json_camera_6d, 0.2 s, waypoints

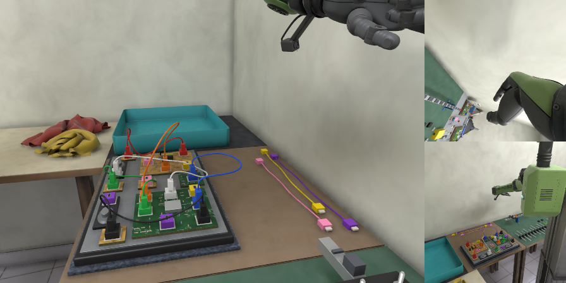R 202 -104 283, -12 65 -75, 99 -1 -16, 16, tips 15 25 125, 15 68 125, 6 43 74, -10 40 66. Base. Camera 359, -1 -95 -32
{"arm": {"position": [0.202, -0.104, 0.283], "rotation": [0.110, 0.756, 0.645, 0.987, -0.008, -0.159], "gripper": 0.016, "thumb": [0.015, 0.025, 0.125], "index": [0.015, 0.068, 0.125], "middle": [0.006, 0.043, 0.074], "ring": [-0.010, 0.040, 0.066]}, "base": [0.000, 0.000, 0.000]}

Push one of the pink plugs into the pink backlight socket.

{"arm": {"position": [0.201, -0.104, 0.283], "rotation": [0.111, 0.757, 0.644, 0.987, -0.009, -0.160], "gripper": 0.016, "thumb": [0.015, 0.025, 0.124], "index": [0.015, 0.068, 0.125], "middle": [0.006, 0.044, 0.073], "ring": [-0.010, 0.040, 0.066]}, "base": [0.010, 0.000, 0.103]}
